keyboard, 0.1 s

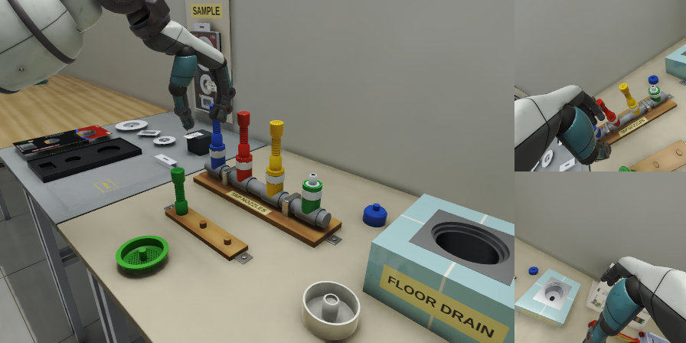R 309 23 227, 0 100 0, 77 0 64, 119, tips 21 -14 152, 30 130 154, 6 130 155. L -101 179 612, 0 100 1, -70 1 -72, 48, tips 22 -24 153, 34 -92 155, 9 -92 154. Base. Camera 379, 0 43 90, 100 0 0

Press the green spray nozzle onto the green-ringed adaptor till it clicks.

L> a12 f12 s9
